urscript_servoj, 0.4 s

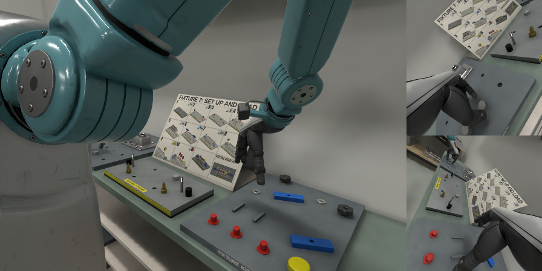R joints -5 143 -15 129 17 14 91, 400 -301 155, 0 0 -100, 73 68 0, 96, tips 15 -12 123, 21 106 124, 4 106 125. L joints 58 80 -61 107 81 -45 -1, 484 377 55, 0 0 -100, -89 45 0, 20, tips 16 -22 124, 16 -71 126, 6 -44 74. Torso joints 293. Base. Camera -76 -456 355, 84 49 -25, 51 -86 4
servoj([-0.0862, 2.4883, -0.2586, 2.2532, 0.3018, 0.2423, 1.5917]) # right
rq_move(0) # right
set_thumb([0.015, -0.012, 0.123]) # right
set_index([0.021, 0.106, 0.124]) # right
set_middle([0.004, 0.106, 0.125]) # right
servoj([1.0172, 1.3980, -1.0686, 1.8709, 1.4194, -0.7824, -0.0107]) # left
rq_move(201) # left
set_thumb([0.016, -0.022, 0.124]) # left
set_index([0.016, -0.071, 0.126]) # left
set_middle([0.006, -0.044, 0.074]) # left
set_torso([0.293])
set_base([0.000, 0.000, 0.0000])

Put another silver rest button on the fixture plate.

servoj([0.9972, 1.3844, -1.0791, 1.8606, 1.3976, -0.7569, -0.0047]) # left
set_thumb([0.015, -0.022, 0.124]) # left
set_index([0.016, -0.072, 0.126]) # left
